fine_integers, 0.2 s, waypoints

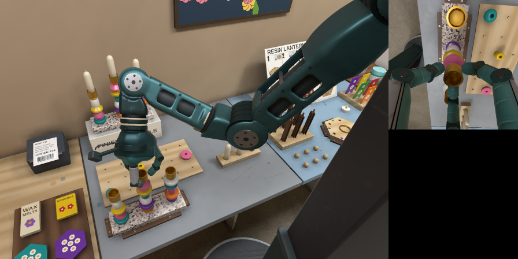R 120 409 198, 1 0 -100, 100 -10 1, 32, tips 0 -24 153, 21 12 152, -22 12 153. Base. Camera -283 315 730, 73 -7 -68, -7 -100 3
12032,40915,19822,23251,21045,65,3242,0,-2444,15253,2092,1208,15229,-2160,1247,15278,0,0,0

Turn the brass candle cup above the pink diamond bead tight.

12042,41033,19809,23524,20737,63,1270,0,-1924,15252,1693,1008,15229,-1661,948,15278,3,-5,0
